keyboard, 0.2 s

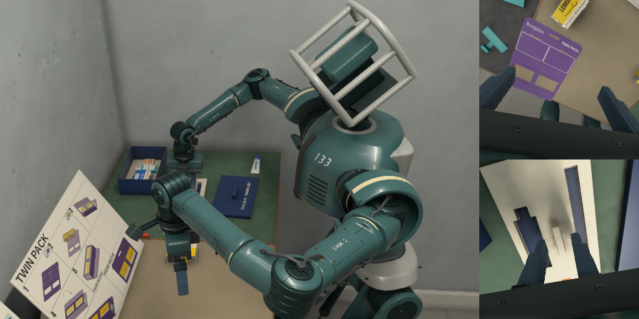R -190 1020 1430, 0 100 0, 100 0 -5, 32. L -140 804 831, 0 100 0, -19 0 98, 110. Base. Camera 1061, -1 54 84, 100 2 0

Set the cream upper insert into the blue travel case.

R> f11
